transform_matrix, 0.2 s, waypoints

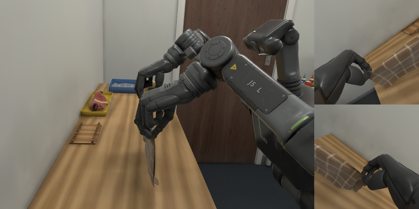R 546 -52 989, 13 8 -99, 99 8 14, 0, tips 17 43 122, 24 55 124, 5 53 124, -10 43 56, -22 42 51. L 542 198 987, 13 -8 -99, -99 5 -14, 0, tips 15 -41 123, 22 -53 126, 8 -51 124, -11 -43 56, -22 -42 51. Base. Camera 578 722 1231, -8 -95 -32, -100 7 6
right matrix: -0.087 0.988 0.130 0.546 0.994 0.078 0.076 -0.052 0.065 0.136 -0.989 0.989; gripper: 0.000; thumb: 0.017 0.043 0.122; index: 0.024 0.055 0.124; middle: 0.005 0.053 0.124; ring: -0.010 0.043 0.056; little: -0.022 0.042 0.051
left matrix: -0.059 -0.989 0.133 0.542 -0.996 0.049 -0.078 0.198 0.071 -0.137 -0.988 0.987; gripper: 0.000; thumb: 0.015 -0.041 0.123; index: 0.022 -0.053 0.126; middle: 0.008 -0.051 0.124; ring: -0.011 -0.043 0.056; little: -0.022 -0.042 0.051
base: 0.000 0.000 0.000

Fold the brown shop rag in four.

right matrix: -0.061 0.988 0.140 0.540 0.996 0.052 0.073 -0.050 0.065 0.144 -0.987 0.988; thumb: 0.018 0.063 0.112; index: 0.021 0.044 0.119; middle: 0.005 0.044 0.119; ring: -0.011 0.044 0.055
left matrix: -0.095 -0.986 0.137 0.547 -0.993 0.084 -0.082 0.198 0.070 -0.144 -0.987 0.988; thumb: 0.019 -0.065 0.112; index: 0.020 -0.039 0.119; middle: 0.005 -0.041 0.119
